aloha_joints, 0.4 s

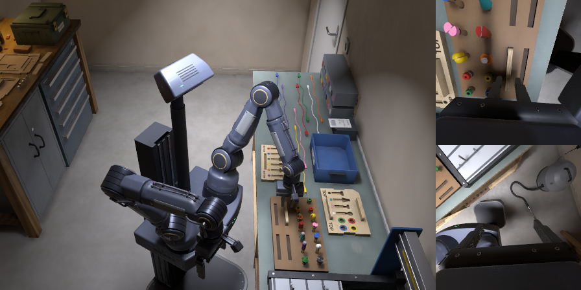R joints -27 -11 -21 97 -24 96 5, 312 -319 357, 0 0 -100, 0 -100 0, 110. L joints -6 18 -8 126 -29 39 -41, 348 231 88, 0 0 -100, -88 -47 0, 28. Torso joints 538. Base. Camera 685 -892 1426, -39 64 -66, 85 52 0
[-0.106, 0.313, -0.147, 2.202, -0.498, 0.680, -0.716, 0.26, -0.472, -0.195, -0.364, 1.687, -0.419, 1.672, 0.081, 1.00, 0.538, 0.000, 0.000, 0.000]

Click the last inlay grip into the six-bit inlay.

[-0.115, 0.347, -0.145, 2.201, -0.502, 0.651, -0.689, 0.26, -0.472, -0.195, -0.364, 1.686, -0.418, 1.672, 0.080, 1.00, 0.538, 0.000, 0.000, 0.000]
